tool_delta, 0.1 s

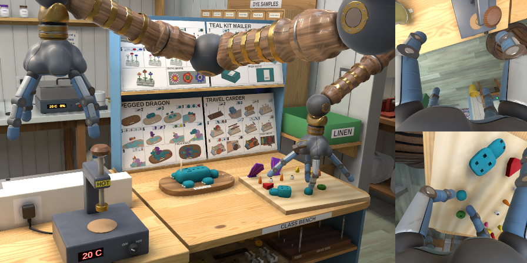R 433 561 1457, 0 100 0, 7 0 100, 44, tips 0 -32 179, 146 0 157, 0 32 179, -146 0 157. L -300 233 910, 0 100 0, 54 0 84, 195, tips 0 110 179, 110 0 179, 0 -110 179, -110 0 179. Base. Camera 1490, 1 26 97, 100 -4 0

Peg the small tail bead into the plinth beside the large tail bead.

R499501518500500500499t500501500i500500500m500498500r500500500 L500500500 B500500500
